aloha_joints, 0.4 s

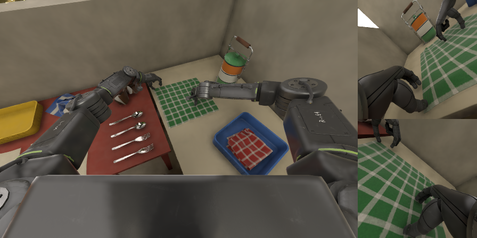R joints 77 30 -108 88 37 -50 78, 584 -94 812, 1 0 -100, 99 12 1, 60, tips 13 3 105, 20 76 105, 5 76 105, -8 33 56, -17 33 50. L joints 63 20 -72 32 121 -44 -74, 687 141 819, 15 -21 -97, -55 80 -26, 33, tips 12 -16 105, 20 -62 105, 5 -62 105, -8 -34 55, -18 -33 50. Torso joints 727. Base. Head 0 60. Camera 120 0 1380, 50 0 -87, 0 -100 0
[1.101, 0.344, -1.249, 0.554, 2.118, -0.765, -1.299, 0.42, 0.012, -0.016, 0.105, 0.020, -0.062, 0.105, 0.005, -0.062, 0.105, -0.008, -0.034, 0.055, -0.018, -0.033, 0.050, 1.343, 0.522, -1.885, 1.543, 0.652, -0.875, 1.368, 0.74, 0.013, 0.003, 0.105, 0.020, 0.076, 0.105, 0.005, 0.076, 0.105, -0.008, 0.033, 0.056, -0.017, 0.033, 0.050, 0.727, 0.000, 0.000, 0.000, 0.000, 1.046]

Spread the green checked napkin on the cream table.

[1.094, 0.349, -1.236, 0.567, 2.103, -0.763, -1.293, 0.46, 0.011, -0.013, 0.105, 0.020, -0.062, 0.105, 0.005, -0.062, 0.106, -0.008, -0.034, 0.055, -0.017, -0.033, 0.050, 1.344, 0.524, -1.885, 1.547, 0.657, -0.878, 1.367, 0.74, 0.013, 0.003, 0.105, 0.020, 0.076, 0.105, 0.005, 0.073, 0.105, -0.008, 0.034, 0.055, -0.017, 0.033, 0.049, 0.744, 0.000, 0.000, 0.000, 0.002, 1.046]
